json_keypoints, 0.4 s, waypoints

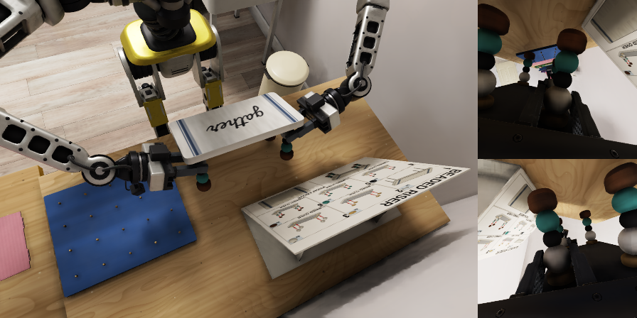R 443 -90 133, 17 94 -30, -90 3 -43, 34. L 450 140 133, 11 -95 -30, 90 -3 44, 35. Base. Camera 682 -173 740, -32 26 -91, 42 90 11
{"right": {"points": [421.9, -203.0, 168.5, 467.1, -91.2, 144.4, 418.4, -89.6, 121.0]}, "left": {"points": [436.5, 253.3, 168.8, 474.5, 138.7, 145.0, 425.6, 140.5, 120.8]}, "base": [0.0, 0.0, 0.000]}

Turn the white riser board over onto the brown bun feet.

{"right": {"points": [442.9, -202.1, 150.8, 470.3, -91.6, 106.9, 426.4, -90.3, 104.9]}, "left": {"points": [457.1, 250.2, 152.3, 477.6, 138.3, 108.0, 433.1, 139.9, 105.9]}, "base": [-0.1, 0.0, 0.000]}
